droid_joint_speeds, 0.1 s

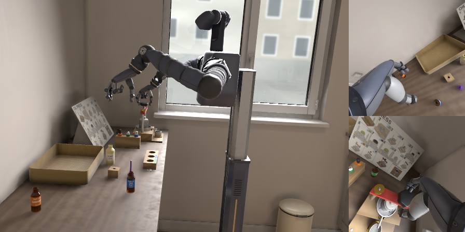R joints 84 96 -103 118 54 -45 47, 438 -459 238, -1 -1 -100, 99 -15 -1, 57, tips 15 11 124, 24 83 125, 6 82 125, -10 40 66, -21 39 60. L joints 60 80 -42 118 72 -79 36, 489 371 414, 0 0 -100, -100 0 0, 73, tips 15 -3 125, 24 -91 126, 7 -91 125, -10 -40 66, -22 -39 59. Torso joints 891. Base. Camera 298 1838 682, -3 -98 -22, -100 1 6

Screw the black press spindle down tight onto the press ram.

[-0.12, 0.04, 0.14, -0.41, 1.69, 0.41, -2.57, 0.41, 0.000, 0.000, 0.000, 0.000, 0.000, 0.000, 0.000, 0.000, 0.000, 0.000, 0.000, 0.000, 0.000, 0.000, 0.000, -0.03, 0.03, 0.00, 0.02, 0.00, 0.03, 0.01, 0.23, 0.000, 0.000, 0.000, 0.000, 0.000, 0.000, 0.000, 0.000, 0.000, 0.000, 0.000, 0.000, 0.000, 0.000, 0.000, 0.009, 0.000, 0.000, 0.00]
